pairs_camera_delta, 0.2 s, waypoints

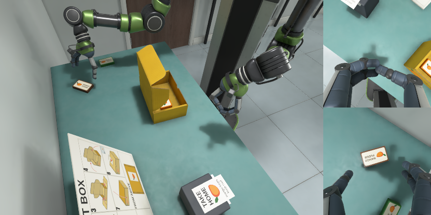R -378 -185 934, -28 73 62, -83 -51 23, 111, tips 0 -65 145, 12 64 147, -12 64 147. L 221 17 706, -21 80 56, -82 -45 34, 0, tips 0 5 128, 12 -4 130, -12 -3 130. Base. Camera 714, 2 -62 -78

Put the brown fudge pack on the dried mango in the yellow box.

R: position x=-18 y=+9 z=-3 rotation rx=-2.5 ry=-1.8 rz=-3.9 grip=+1 thumb thumb_x=+0 thumb_y=+0 thumb_z=+0 index index_x=+0 index_y=+1 index_z=+0 middle middle_x=+0 middle_y=+0 middle_z=+0 | L: position x=+0 y=+0 z=+0 thumb thumb_x=+0 thumb_y=-1 thumb_z=+0 index index_x=+0 index_y=+1 index_z=+0 middle middle_x=+0 middle_y=+1 middle_z=+0 | base forward=+0 left=+0 turn_left=+0.0
